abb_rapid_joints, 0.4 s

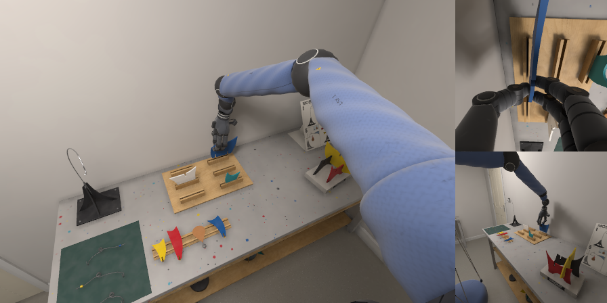R joints 89 19 -125 53 -52 30 -55, 993 -192 139, -3 22 -97, -99 -13 0, 0, tips 0 -11 176, 15 11 178, -15 11 178. Torso joints 900. Base. Head -15 43. Camera 141 -25 921, 70 -19 -69, -26 -97 0
MoveAbsJ [89.2,18.9,-124.9,52.9,-52.0,30.2,-54.8], vmax, fine, tool0;
g_MoveTo 0.0;
Set_thumb [0.0,-11.2,175.7];
Set_index [15.2,11.4,177.7];
Set_middle [-15.2,10.9,177.6];
Set_torso [900.1];
Set_base [0.0,0.0,0.0];
Set_head [-14.9,43.0];

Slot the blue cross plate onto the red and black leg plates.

MoveAbsJ [93.0,31.5,-122.5,67.1,-53.3,23.2,-44.4], vmax, fine, tool0;
Set_thumb [0.0,9.8,164.3];
Set_index [15.2,-5.5,170.0];
Set_middle [-15.2,-7.9,168.7];
Set_base [0.1,0.1,0.0];
